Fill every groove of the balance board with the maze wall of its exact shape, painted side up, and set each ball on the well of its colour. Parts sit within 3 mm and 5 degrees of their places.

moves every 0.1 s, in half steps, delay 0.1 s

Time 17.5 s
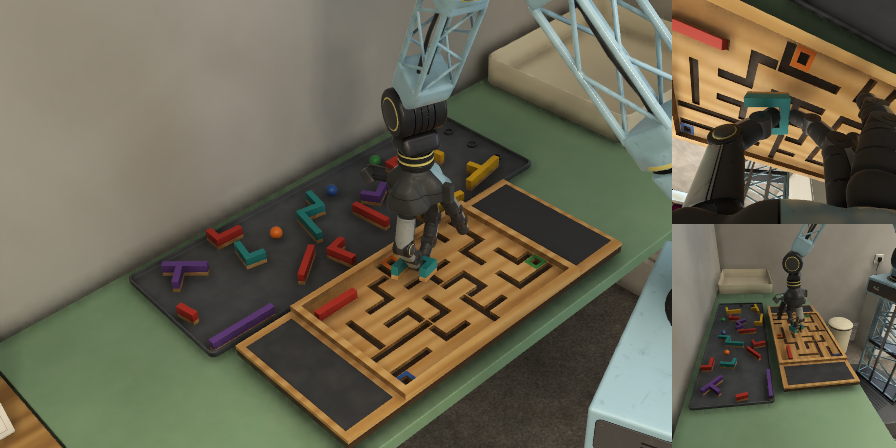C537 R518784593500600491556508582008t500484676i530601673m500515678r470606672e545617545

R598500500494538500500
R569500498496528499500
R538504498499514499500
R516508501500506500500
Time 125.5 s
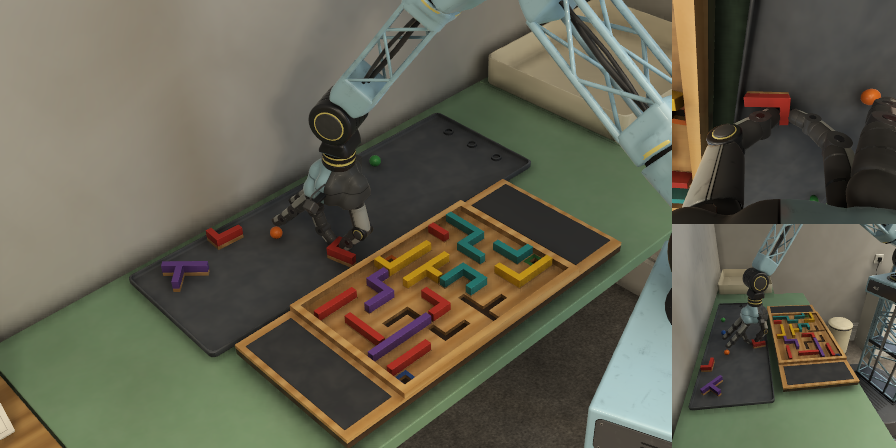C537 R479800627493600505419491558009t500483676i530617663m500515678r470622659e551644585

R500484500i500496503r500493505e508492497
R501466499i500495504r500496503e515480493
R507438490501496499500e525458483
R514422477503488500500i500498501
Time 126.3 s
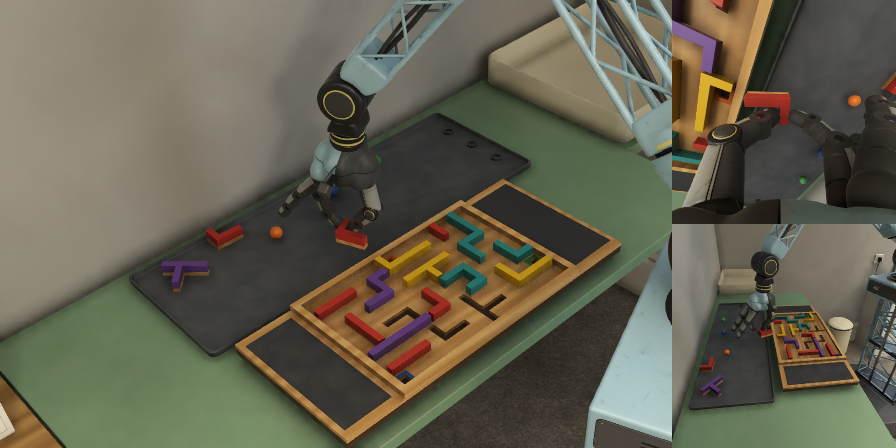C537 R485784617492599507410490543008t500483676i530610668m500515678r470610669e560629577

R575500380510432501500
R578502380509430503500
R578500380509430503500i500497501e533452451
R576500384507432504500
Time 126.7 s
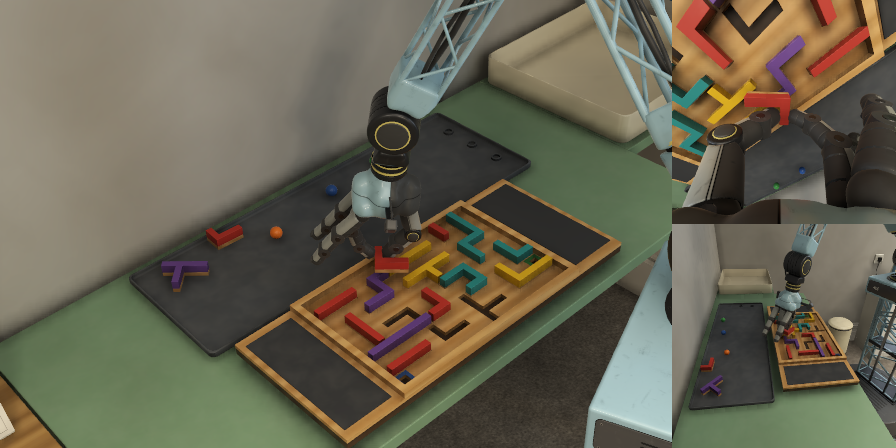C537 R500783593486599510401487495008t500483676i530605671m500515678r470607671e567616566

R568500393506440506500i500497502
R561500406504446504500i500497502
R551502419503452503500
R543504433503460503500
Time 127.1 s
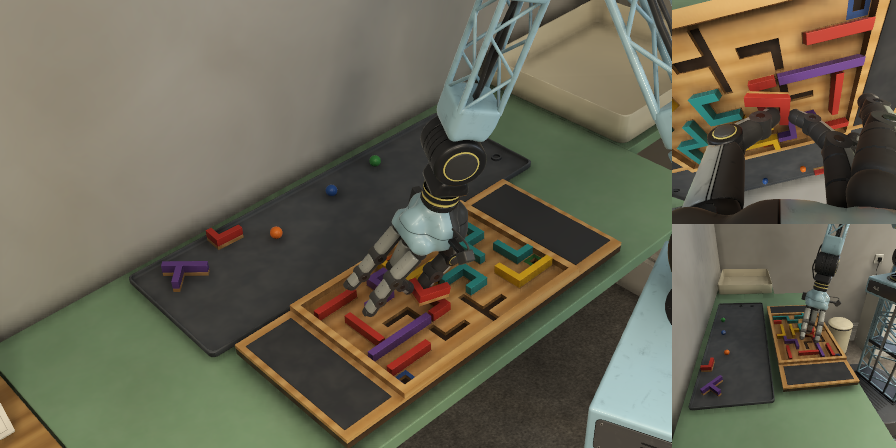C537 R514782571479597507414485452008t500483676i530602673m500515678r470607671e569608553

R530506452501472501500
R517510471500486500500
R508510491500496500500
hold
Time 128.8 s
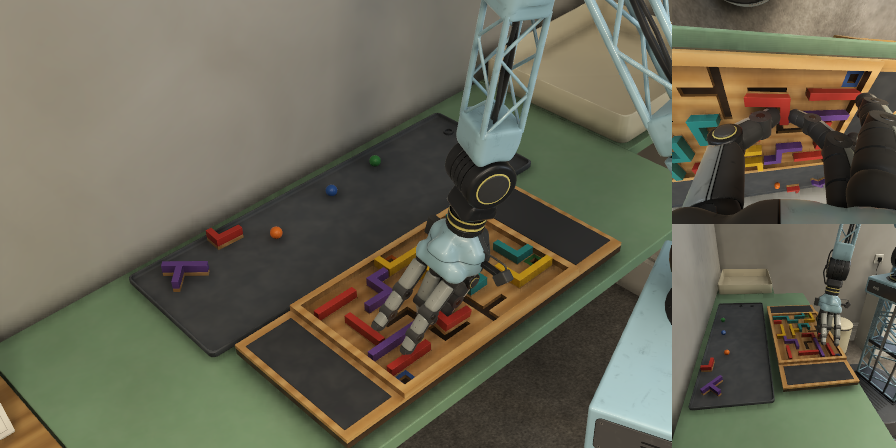C537 R520788560478597502426484435008t500483676i530600674m500515678r470607671e561608546

R500510503
R503508503
R506504503
R507502501
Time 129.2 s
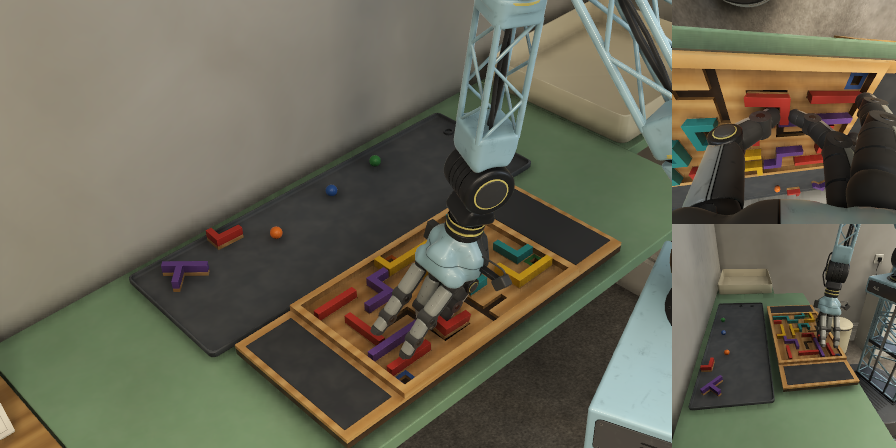C537 R520790561478598502426485435008t500483676i530600674m500515678r470607671e558610546

R506502497
R504504496499500496500
R501504499497500494500
R499502504497500494500
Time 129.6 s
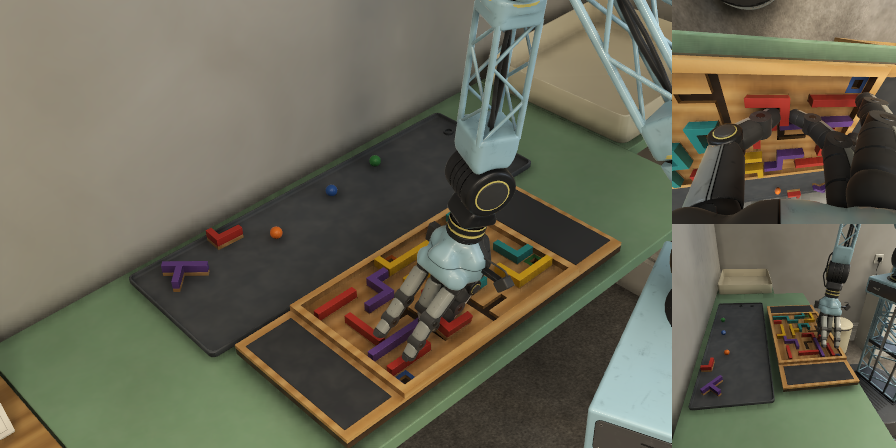C537 R521791560480598501426485435008t500484676i530600674m500515678r470607671e557610547

R499504501498500493500
R499506501497500492500e545516566
R497504503496500493500
R496502507494500492500
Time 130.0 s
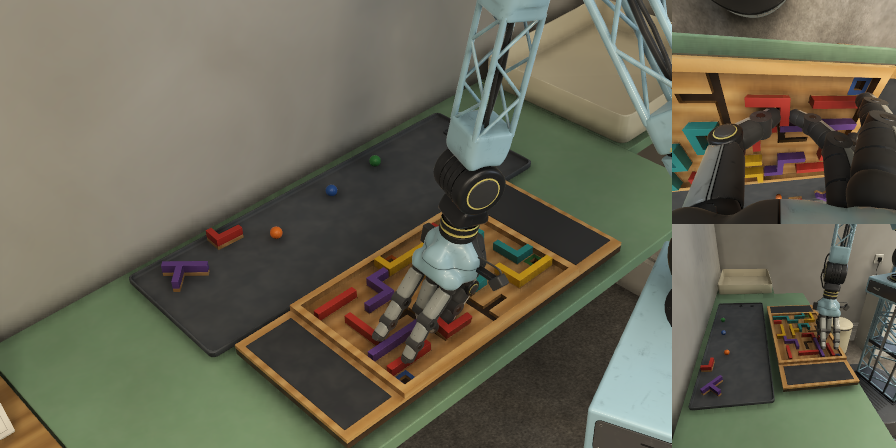C537 R521792560484599500425488435008t500484676i530600674m500516679r470607671e563612555

R494504506493500487500
R494506503491500486500t500504498m500492497r500504497
R494506503491500489500t500502499m500497499r500502499
R496502501494500492500t500499500m500501500r500501500
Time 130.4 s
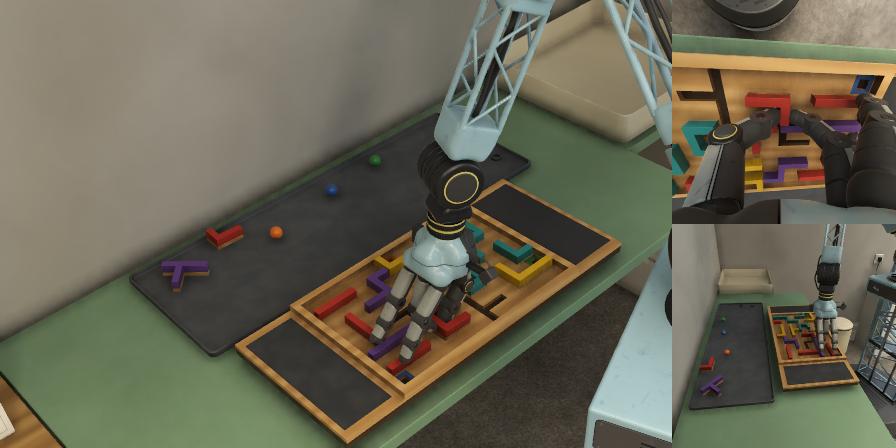C537 R520792561493600495424491436009t500484676i530600674m500516679r470607671e573618571

R497502500
R499502499499500499500t500499500m500501500
Rt500499500
Rt500497500m500502500
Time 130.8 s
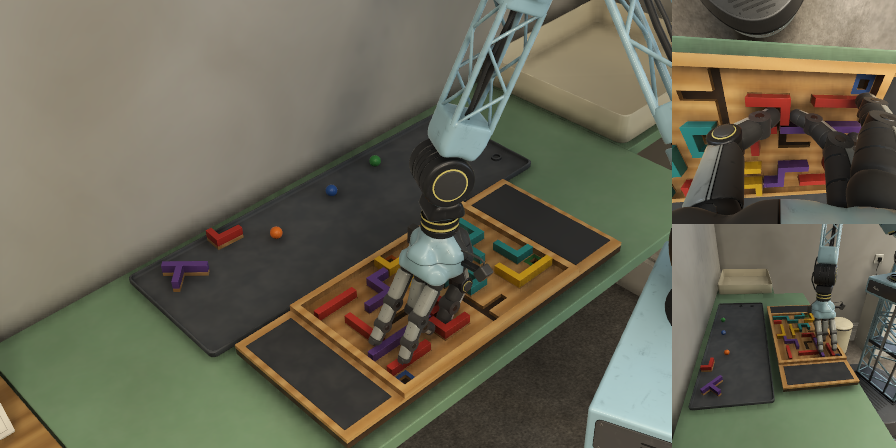C537 R520793561496600493424492436012t500482676i530600674m500518679r470606671e575621576

Rt500496500m500504500
Rt500496500i500504498m500503500r500504497
Ri500514491m500501500r500508494
Ri500516490m500499499r500514489
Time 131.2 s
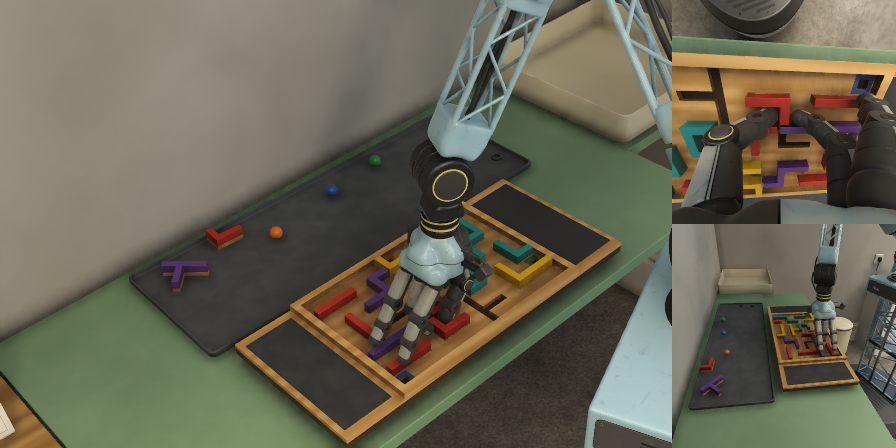C537 R520793561496600493424492436019t500479676i530603673m500521679r470607671e575621576

R500498500i500515489
R499488501i500511491r500511492
R497476503i500505496
R483472509500496500500i500503497r500505496
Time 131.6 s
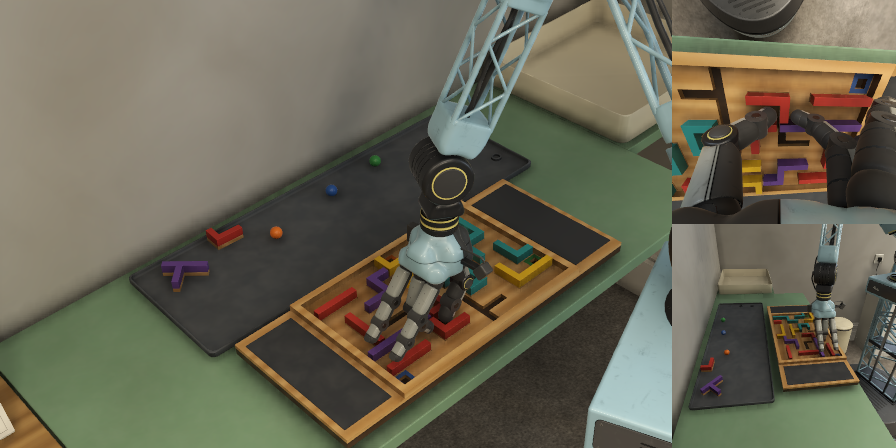C537 R519791562496600493424492436018t500478676i530617663m500519678r470616665e576621576

R465476519500492500500i500504497m500501500r500505496
R434486533500486500500t500499500i500505496r500505496
R410496546500480500500i500507494m500501500r500505496
R390500555500478500500m500501500r500505496
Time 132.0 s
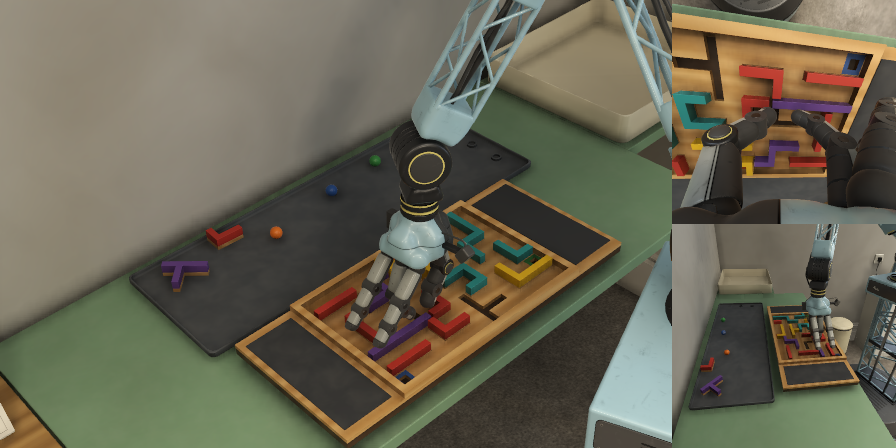C537 R510787566496600493429492430019t500478676i530621660m500520678r470621661e578622578

R382502561501476501500
R379500561500474503500
R378500560500474503500r500502498e457576544
R378500563500474503500e451578539
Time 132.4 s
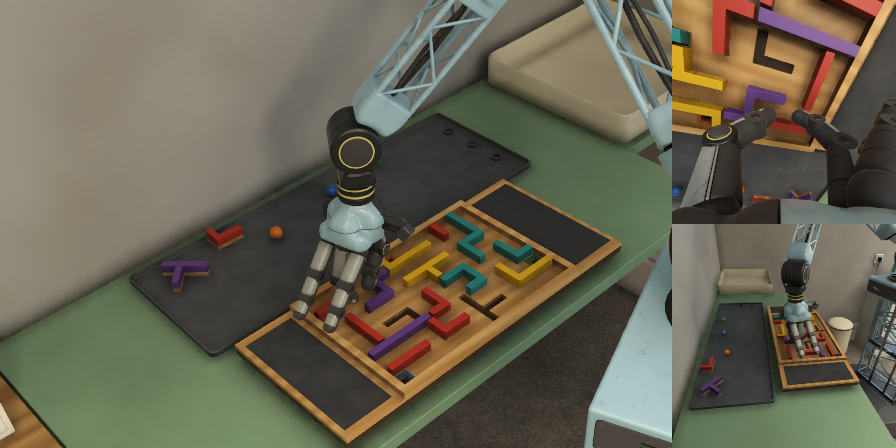C537 R486787579498600491443492419020t500477676i530624658m500521678r470623659e571635588

R379500561503474503500e444576529
R379500561503476503500e439576522
R379500561503476503500e435580515
R378502562503474503500
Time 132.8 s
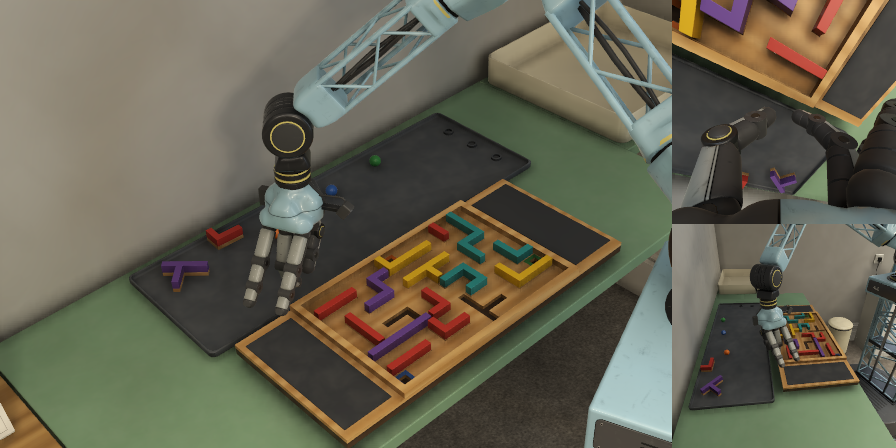C537 R461787592499600491458491410020t500477676i530624657m500521678r470623659e560652596

R378502560503474503500
R385500555501476504500
R393500552501478504500
R403500551503480503500e428580477
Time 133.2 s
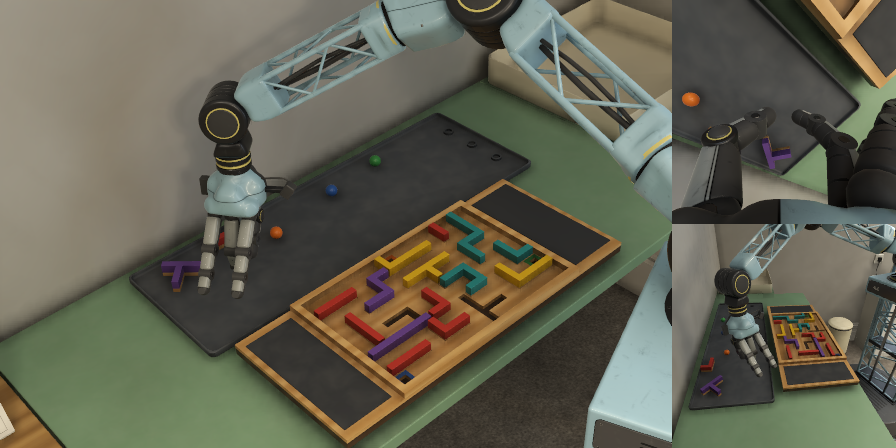C537 R437787604499599490476490404020t500477676i530624657m500521678r470623659e544670596

R413504544503482503500
R421506538503484503500
R430512535503486503500
R437524531504488501500
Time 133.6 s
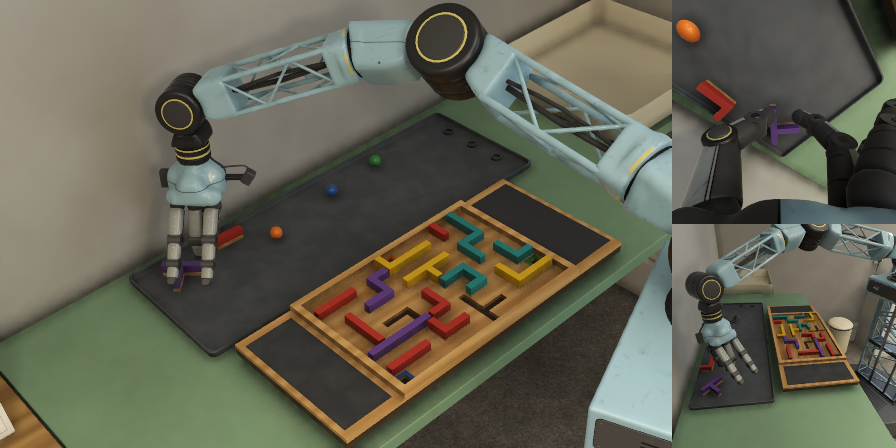C537 R420788613500599490488490401020t500477676i530624657m500521678r470623659e529687590

R452532523504490501500
R472526512
R489514506
R497506503
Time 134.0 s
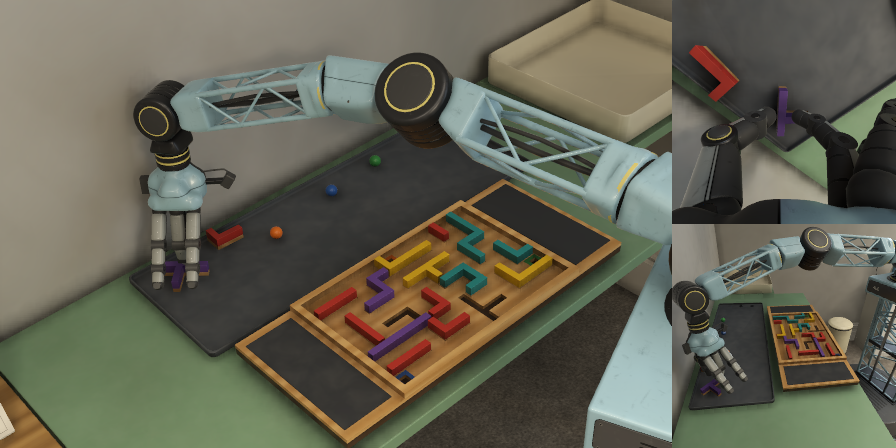C537 R411793617500600490494490401020t500477676i530624657m500521678r470623659e517702581

hold
hold
hold
hold
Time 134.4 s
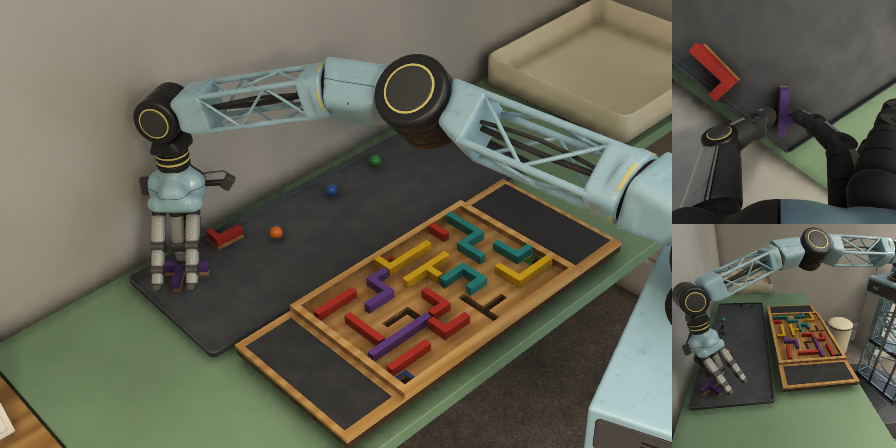C537 R411794617500600491494491401020t500477676i530624657m500521678r470623659e517702581

hold
R501508499
R501518496
R500526497
R499526499499502501500t500503500m500498500r500502498
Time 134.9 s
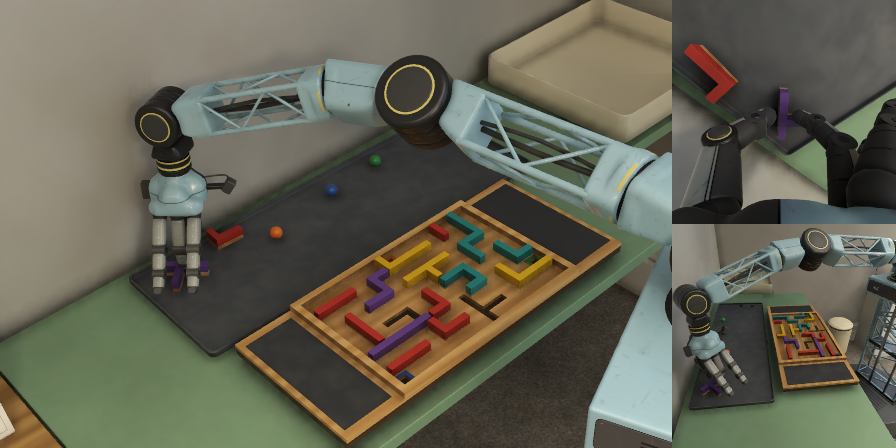C537 R411796617500600491494491401020t500477676i530624657m500521678r470623659e517703581

R500518500t500506500m500495500
R503512500500500500500
Rt500506500m500495500
Rt500506500m500495500
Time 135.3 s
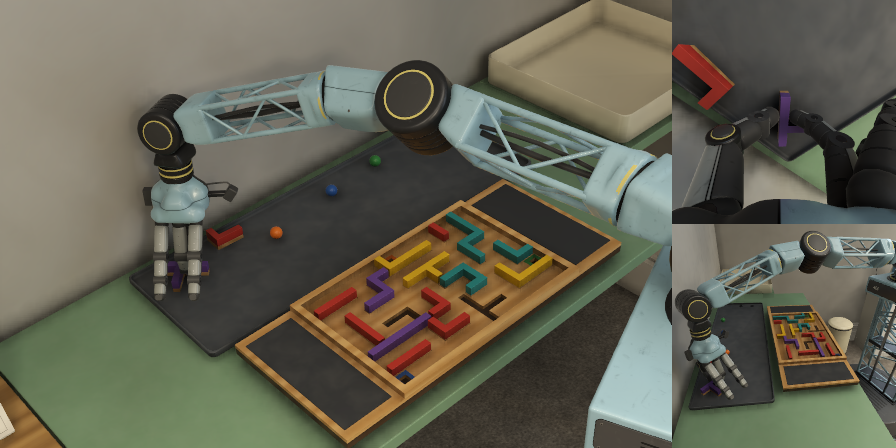C537 R411800617499600491493491401012t500482676i530624657m500517678r470622659e517705581

Rt500502499m500498499
R500500500t500504498i500498501m500493497r500501499
Rt500504497i500494505m500492496r500496503
Rt500506498i500493506m500491497r500494505
R501496499500502500500i500492506r500494505
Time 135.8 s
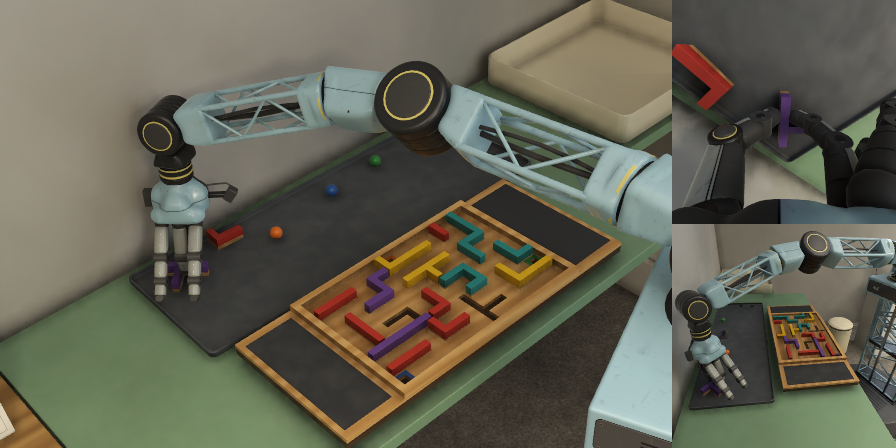C537 R411800617499600491493491401009t500484676i530621660m500516678r470620662e516705581

R508484497500510500500i500492506r500496503
R520468494499518501500i500492506
R538448490499532501500i500492505m500492497r500498501e554424547
R551438485497544500500e574408550
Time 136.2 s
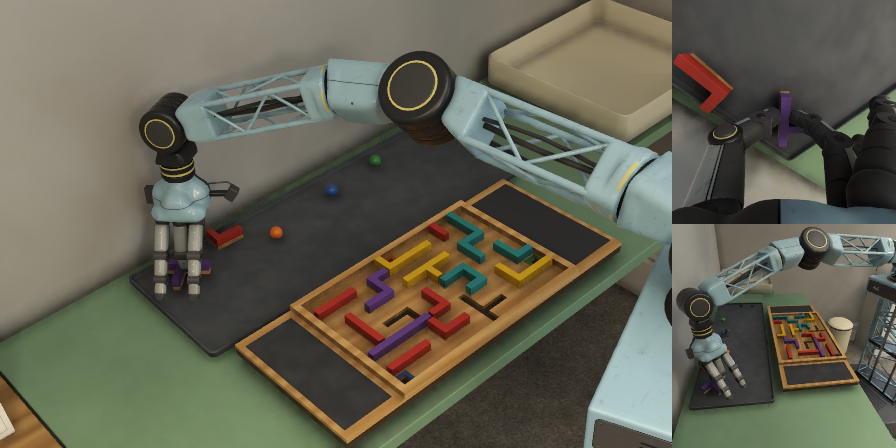C537 R413797616499600491487491401008t500484676i530612667m500516678r470612667e520700584

R561440481497552503500i500496502r500498502
R569456478497560503500i500495503r500495503
R576472476496566501500
R579484473494570503500
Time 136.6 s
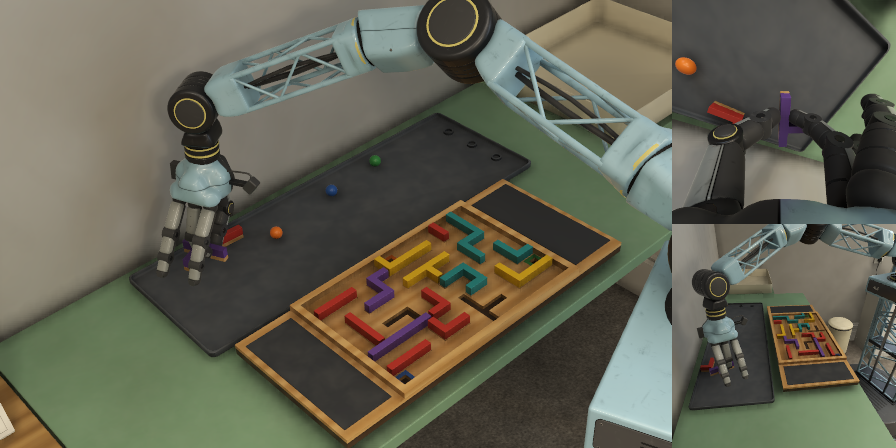C537 R425786612494599492453490412008t500484676i530605671m500516678r470609669e535679593

R583492472494574503500i500498501r500497502
R587496471497576503500e562404491
R586498469497576503500
R587500471497576503500
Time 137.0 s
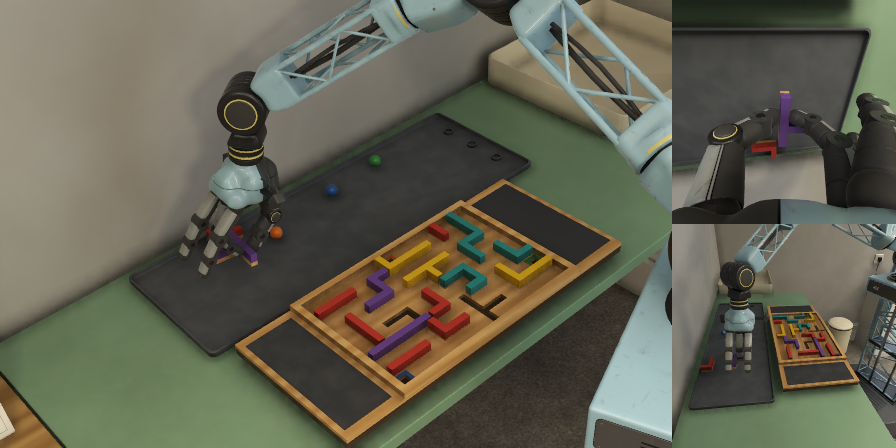C537 R441784606487599495416486448008t500484676i530601673m500516678r470605672e549658593

R587500471497578503500
R589500469500580503500
R587498468500580503500i500499500r500500499
R587498468501580501500
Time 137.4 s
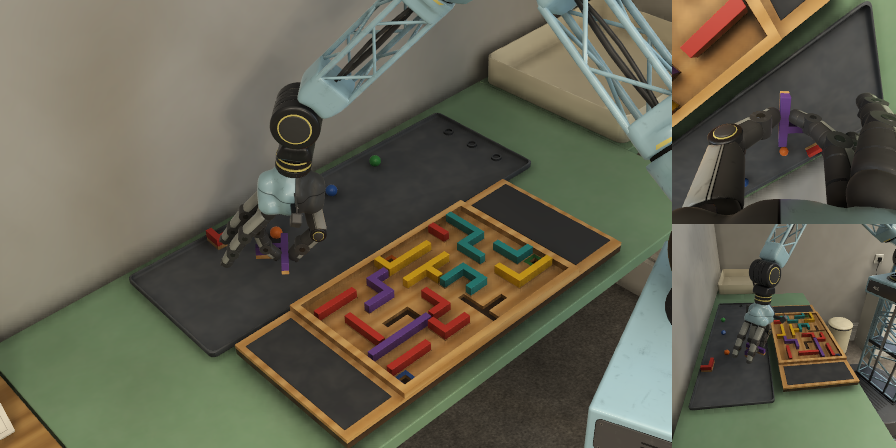C537 R459785600483599503401483501008t500484676i530601674m500516678r470604672e555638582

R584500471501578501500r500499500
R580500469503574500500r500497502
R579500471503572500500e472452406
R575500472503570500500
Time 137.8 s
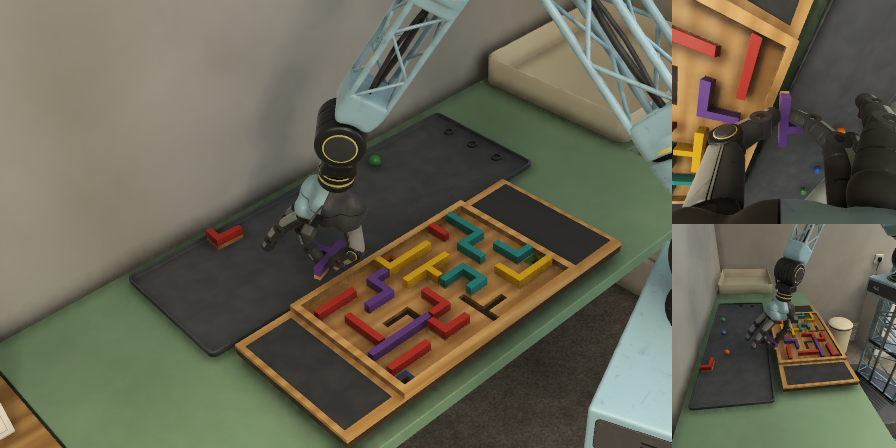C537 R477784594485598513418480553008t500484676i530600674m500516678r470603672e551623562

R573500474504568499500
R572500472504566499500
R570500474504566499500
R575500475503570497500
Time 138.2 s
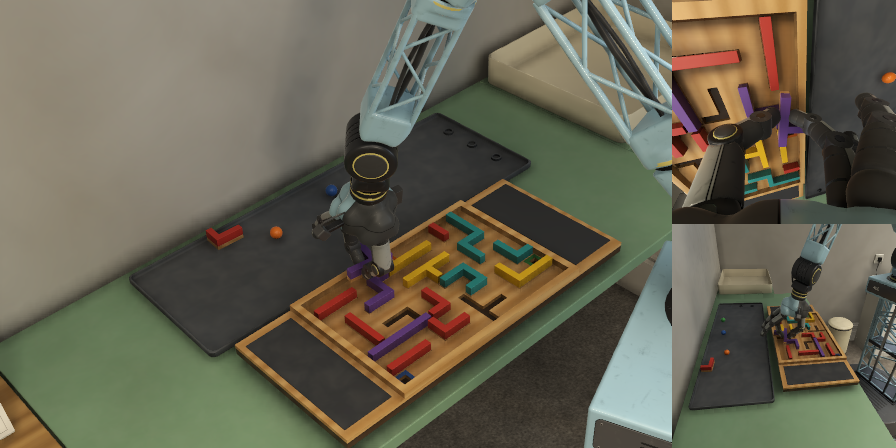C537 R493784589492597521453478586008t500484676i530600674m500516678r470600674e545615544

R580500472504578496500
R590502468504584496500
R591502466504586496500e482496446
R593500468503586494500e488498461
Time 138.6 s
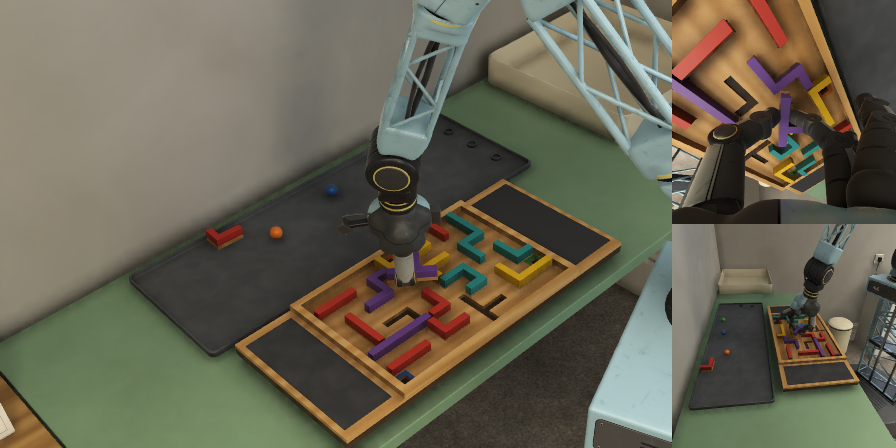C537 R510784583505597524505476597008t500484676i530600674m500516678r470600674e541613529

R590500471503584494500e490500470
R580500472503576494500e491502483
R563502478501560493500e493502493
R544504487500542494500
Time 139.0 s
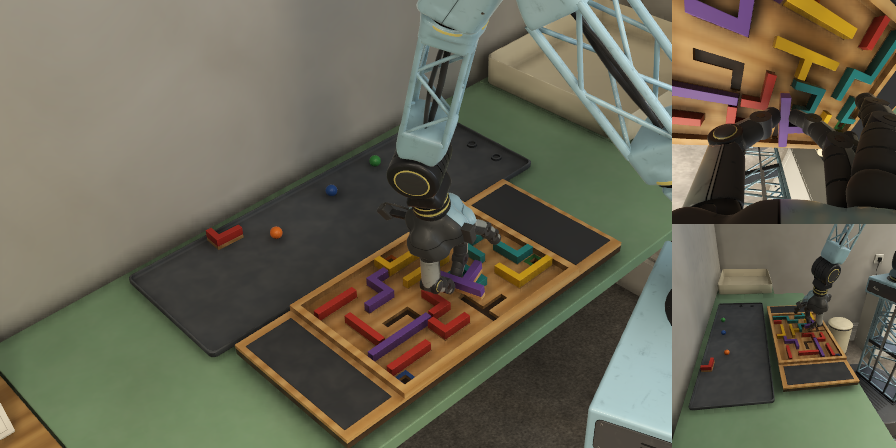C537 R529784577520596518558474577008t500484676i530600674m500516678r470600674e539612523

R524508493500522497500
R508508497500508497500
hold
hold
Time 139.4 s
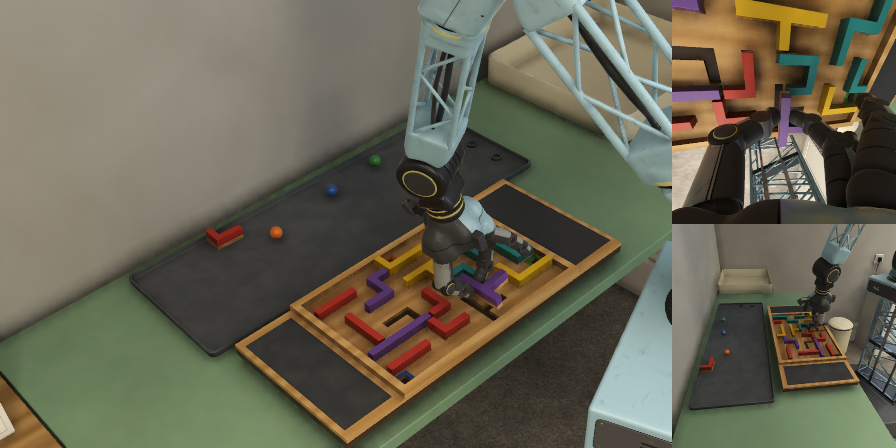C537 R535785574525596514572472563008t500484676i530600674m500516678r470600674e538613523

hold
hold
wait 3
R500512500497500500500
R499524499496502499500
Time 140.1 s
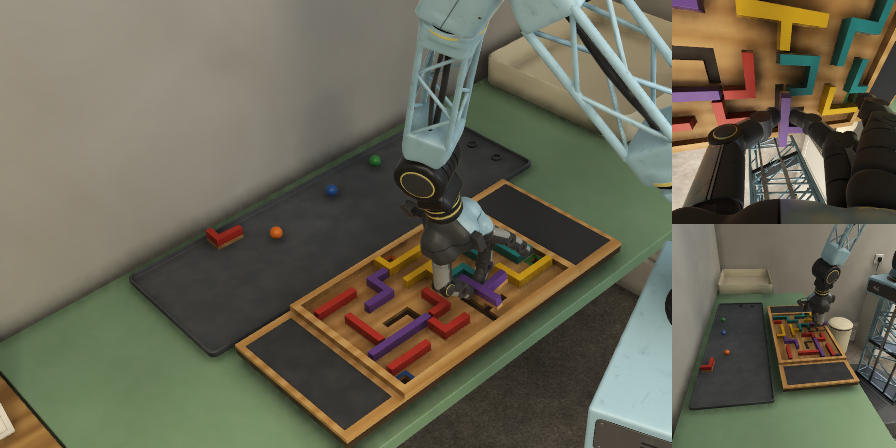C537 R535785574525596514572472564008t500484676i530600674m500516678r470600674e538613523

R500526500
R501518499499500499500
R504514499
R501512501
